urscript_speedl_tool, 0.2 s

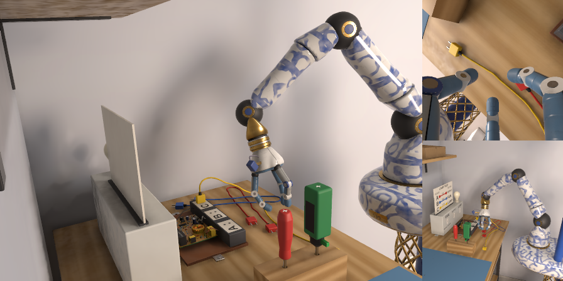R 155 420 886, 25 91 -33, -48 42 77, 44, tips 0 -30 147, 26 15 147, -26 15 147. Base. Camera 520, -2 26 97, 100 6 0

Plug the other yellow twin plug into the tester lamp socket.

speedl(in_tool([-0.066, -0.100, 0.093, 0.71, 0.01, -0.08]), a=5)
rq_move(174)
set_thumb([0.000, 0.000, 0.000])
set_index([0.000, 0.000, 0.000])
set_middle([0.000, 0.000, 0.000])
set_base([0.000, 0.000, 0.00])
